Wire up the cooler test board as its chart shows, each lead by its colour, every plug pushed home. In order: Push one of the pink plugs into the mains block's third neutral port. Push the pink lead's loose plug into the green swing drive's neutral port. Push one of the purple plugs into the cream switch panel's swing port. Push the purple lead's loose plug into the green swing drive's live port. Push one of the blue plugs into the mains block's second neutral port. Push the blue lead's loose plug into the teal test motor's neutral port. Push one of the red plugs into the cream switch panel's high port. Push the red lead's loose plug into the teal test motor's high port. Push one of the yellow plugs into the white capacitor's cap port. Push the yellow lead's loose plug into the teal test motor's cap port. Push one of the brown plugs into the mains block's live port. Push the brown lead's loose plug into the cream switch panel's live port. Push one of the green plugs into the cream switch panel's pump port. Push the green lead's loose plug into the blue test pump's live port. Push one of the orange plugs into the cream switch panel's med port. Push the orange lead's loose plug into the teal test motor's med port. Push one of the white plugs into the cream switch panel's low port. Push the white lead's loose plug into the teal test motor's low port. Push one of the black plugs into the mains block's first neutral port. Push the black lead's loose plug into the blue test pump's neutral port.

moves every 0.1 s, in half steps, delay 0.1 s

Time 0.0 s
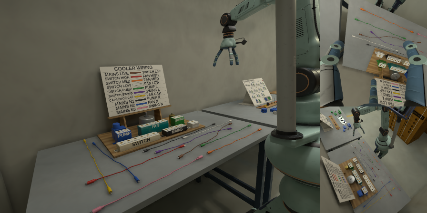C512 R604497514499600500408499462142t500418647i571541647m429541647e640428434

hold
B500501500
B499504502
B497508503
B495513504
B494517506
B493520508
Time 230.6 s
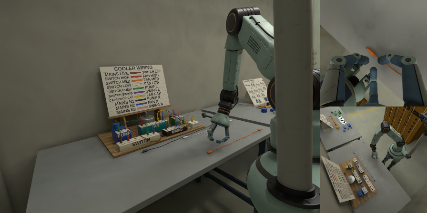C512 R562595444461588474574547548023t500480633i517509633m483509633e585457431

R492516493
R484534485500502500500
R481548484500506500500
R481552484
R487542488
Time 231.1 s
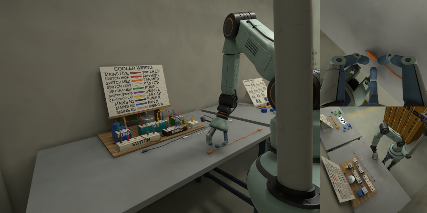C512 R559601441460588475575547547023t500480633i517509633m483509633e583462434

R496530494502502501500
R499516497
Rt500501500i500502501
Ri500503501m499503502
hold
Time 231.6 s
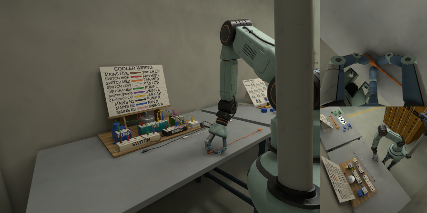C512 R558607440460589476575546546021t500480632i517507632m485507631e581466438

Rt500505501i496501502m503501502
Ri496500502m503500502
Ri496500501m503499501
Ri495499500m504499500
Ri495498500m504498500
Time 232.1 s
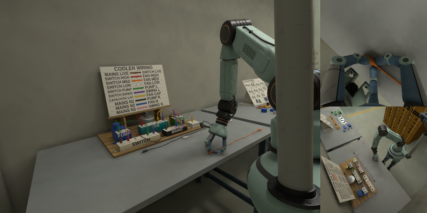C512 R558607439460588476575547546016t500481632i513507632m487506632e581466438

Rt500504501m504498501
Rt500499501i496498501m500501501
Ri499500499m501500499
Rt500505498i493497495m507497495
Rt500511495i487494489m514494490
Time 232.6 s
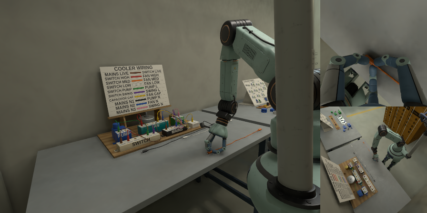C512 R558607439460588476575547546011t500480632i509504633m489504632e581466438

R499506502t500514493i483491485m517492486
R501492503
R503474503502498501500t500507498m517493486
R507452503510490502500t500505499i483493487m518494487
R509440504516484502500
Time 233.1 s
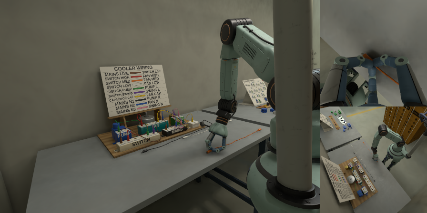C512 R558605440460589476575546547002t500490626i508501631m491501631e582464436

R507438505521480502500t500506498i482493486m518493486
R501442507523476503500t500507497i481493485m519493485
R493442508524474503500
R484444508526476504500i481492484
R469452511527476502500t500507496i480492484m520492484
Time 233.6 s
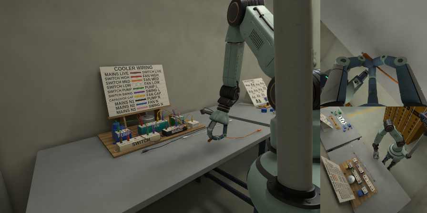C512 R559588442462591487562536569001t500491628i508501633m491501633e583449421

R458460513527474502500t500508496
R452472513524476503500i480492483
R447480513526476504500m521492483
R443486514526476504500t500509495i479491482
R443490514526476504500m521492482
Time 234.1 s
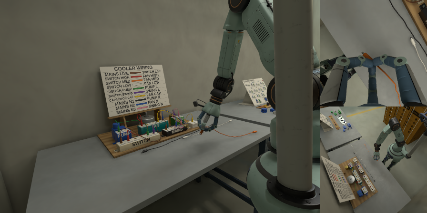C512 R546578446461592502541515590001t500491629i508501634m492501634e578441409

R440490515528474505500t500509494
R443490514528474505500
R443492514526476504500
R443492514526476504500
R440492515528476505500
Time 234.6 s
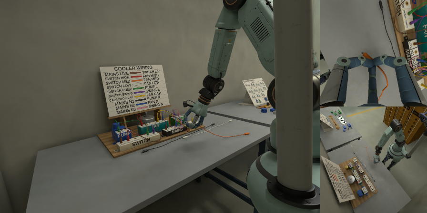C512 R530576450456589515517492598001t500491630i507501634m492501634e571441407

R440490515528476505500
R443490514529474503500
R445492514529474503500
R444492516526476504500
R443490514526476504500
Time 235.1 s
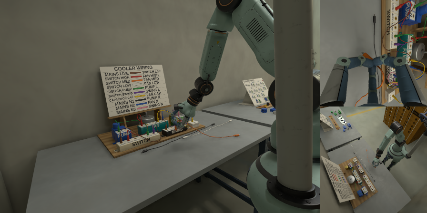C512 R514574454449582525494467594001t500491630i507501634m492501634e565444407

R444492512528476505500
R443492514528474505500
R445492514527474502500
R442492515527476502500
R443492514526476504500
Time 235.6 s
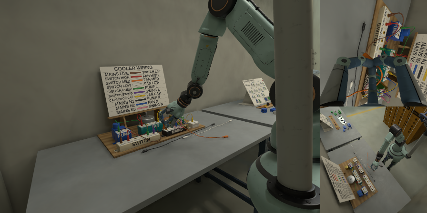C512 R499572458440574531476447581001t500491630i507501634m492501634e560447408

R445492514528474505500
R445494514526476504500
R445494514526476504500
R443496514527476502500
R443496514527476502500
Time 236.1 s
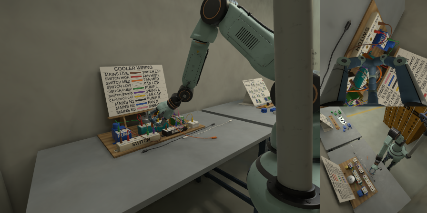C512 R483570462431564533461428557001t500491630i507501634m492501634e553452412

R444500516526474504500
R444504516526474504500
R440510519526476504500
R438520520524478503500
R448542518516486502500
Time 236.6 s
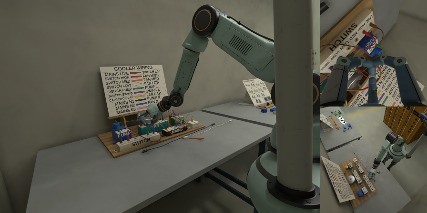C512 R464571467420553529452415524001t500491630i507501634m492501634e544464418

R462560513508494501500
R479560509
R494546504
R502526501
hold
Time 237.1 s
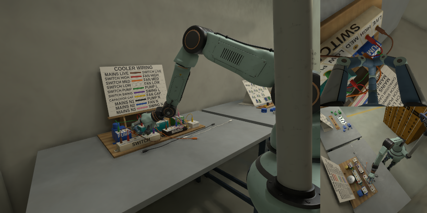C512 R457583470419551528452414516001t500491630i507501634m492501634e538475422

hold
R501500498
hold
R501504498
R501506498
R501510498499500497500
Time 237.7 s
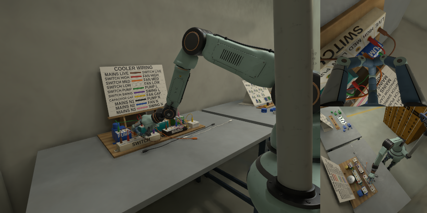C512 R457585470419551528452414517001t500491630i507501634m492501634e538476423

R501512498
R500512500
R500510500
R500510500
R500512500
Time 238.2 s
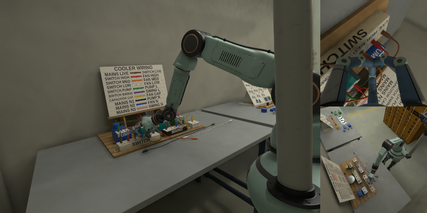C512 R457588470419552528451415517001t500491630i507501634m492501634e537478423

R500516500498500499500t500509494
R500520500
R500522500499500497500i478490481m522491481
R500524500
R498520499t500509494m522490481
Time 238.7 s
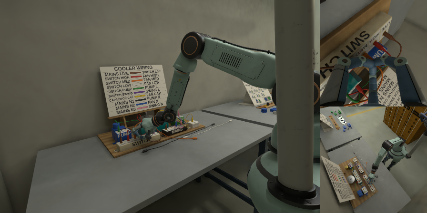C512 R458590470419552528451415517000t500493630i508503634m492503634e537480424

R498520499
hold
hold
R498514499i477488480m523488480
R498508499
R498504499t500508493
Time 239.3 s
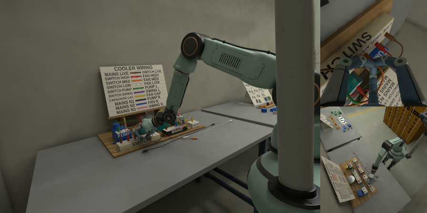C512 R458590469420553528450415517000t500494630i507503635m492503635e537480424

R498500499
hold
hold
hold
Rt500505495i484493485m516493485
Rt500495500i498501494m503501494
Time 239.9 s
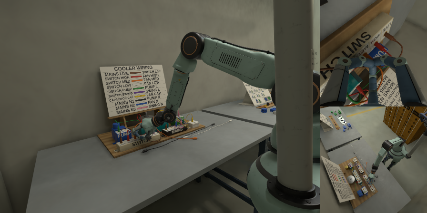C512 R458590469420553528450415517000t500492631i507502635m492502635e537479424

R500502500t500489502i508507497m493507497
Rt500488503i510508498m492508498
Rt500488504m491507500
Rt500490503i504503501m496503501
Rt500490503
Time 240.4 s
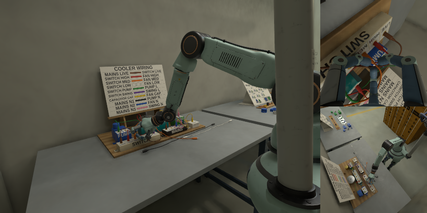C512 R457589469420553528450415517019t500485631i516509632m484510632e537479423

R503506499t500490503
R510496496t500490504
R522484494t500491504
R537466489
R550450483500498500500t500500501
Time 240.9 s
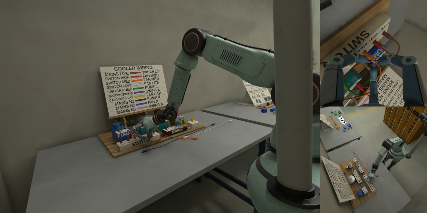C512 R461586468420553528450415518027t500475634i517510633m483510633e538476423

R558444480497492492500t500505498
R559442481492488484500t500506498
R556456488490484477500i500499500
R552474495489482474500
R548488500490484472500
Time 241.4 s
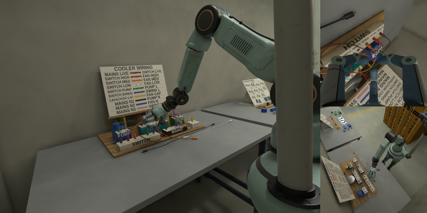C512 R477572464427566515436425516023t500480633i517509633m483510633e552457417

R546496504490486472500
R543500506492488473500
R542504508492488473500
R544506509492488471500
R544508509491488468500
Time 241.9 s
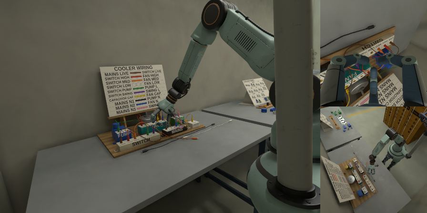C512 R490573465444583502418444513023t500480633i517509632m483510633e557454417

R546510510493490465500
R547512511493490463500
R547510511494490461500
R546510510496490462500
R546510510497492460500
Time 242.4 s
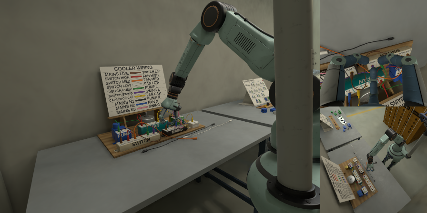C512 R502575467470595493405471507023t500480633i517509632m483510633e556456418

R546512510499492461500
R544512509501492461500
R542510508501494460500
R542510508503494460500
R542510508505494461500
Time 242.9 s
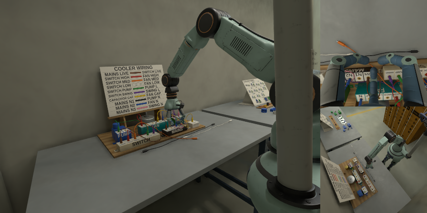C512 R515578470507599491400507501023t500480633i517509632m483510633e552460420

R543512506507494462500
R543512506507496462500
R543514506508496464500
R539512505508496469500
R540512503506496479500
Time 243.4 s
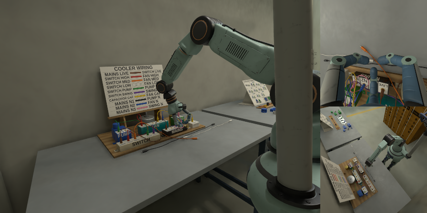C512 R528581472540592498408540498023t500480633i517509632m483510633e546466422

R536508506505498489500
R524504503502500494500
hold
hold
hold
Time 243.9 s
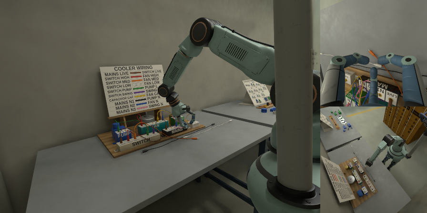C512 R535582473547588501412547498023t500480633i517509632m483510633e546468423

R500516511
R503530520
R504532523500510500500
R502530522500518500500
R503526520500520500500
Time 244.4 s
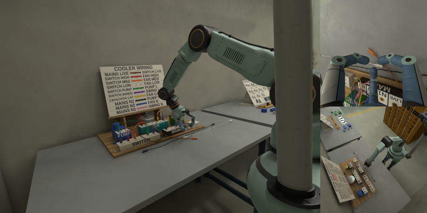C512 R535589477547588498412547504023t500480633i517509632m483510633e545475428

R503526519500520500500
R502524516500514500500
R502522516
R503512510502502501500
R501504503
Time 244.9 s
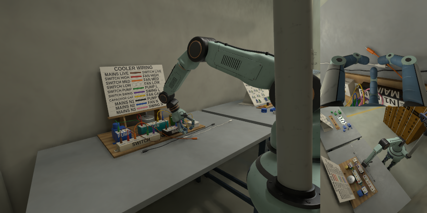C512 R536595481547588493413547513023t500480633i517509632m483510633e545482432

hold
hold
R511518500
R522536498
R527546498
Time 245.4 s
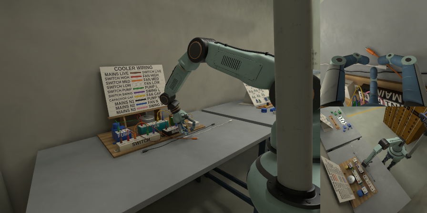C512 R537597481546588493413547514023t500480633i517509632m483510633e545483433

R525550497
R519544497
R507530499
R502516501
R501510498
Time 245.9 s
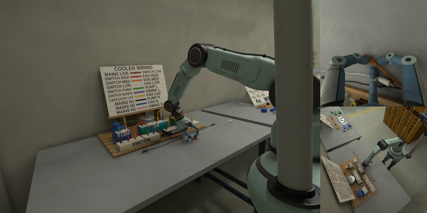C512 R542607481546589494413547514022t500480633i517508632m483507632e546488436

Ri500502501
Rt500501500i500502501m500503502
Rt500505500i496500501m504501502
Ri496499501m504500501
Rt500505500i496499501m505500501
